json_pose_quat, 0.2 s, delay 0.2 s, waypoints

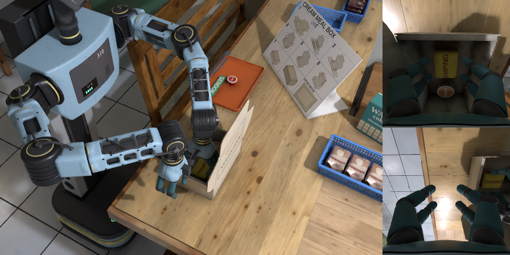R 523 -184 173, 0 0 -100, 0 100 0, 38, tips 19 -27 131, 19 27 131, -19 27 131, -19 -27 131. L 531 -23 84, 0 1 -100, -100 -1 0, 58, tips 19 37 131, 19 -37 131, -19 -37 131, -19 37 131. Base. Camera 850 -695 1139, -30 57 -76, 88 48 1
{"right": {"position": [0.523, -0.184, 0.173], "rotation": [0.001, 0.000, 1.000, 0.000], "gripper": 0.038, "thumb": [0.019, -0.027, 0.131], "index": [0.019, 0.027, 0.131], "middle": [-0.019, 0.027, 0.131], "ring": [-0.019, -0.027, 0.131]}, "left": {"position": [0.531, -0.023, 0.084], "rotation": [0.000, -0.709, 0.705, 0.003], "gripper": 0.058, "thumb": [0.019, 0.037, 0.131], "index": [0.019, -0.037, 0.131], "middle": [-0.019, -0.037, 0.131], "ring": [-0.019, 0.037, 0.131]}, "base": [0.000, 0.000, 0.000]}

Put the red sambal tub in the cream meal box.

{"right": {"position": [0.523, -0.183, 0.173], "rotation": [-0.001, 0.007, 1.000, 0.001], "index": [0.019, 0.027, 0.132], "middle": [-0.019, 0.027, 0.132]}, "left": {"position": [0.505, 0.088, 0.144], "rotation": [-0.001, -0.634, 0.774, 0.003], "gripper": 0.057, "thumb": [0.019, 0.036, 0.131], "index": [0.019, -0.038, 0.131], "middle": [-0.019, -0.038, 0.131]}}
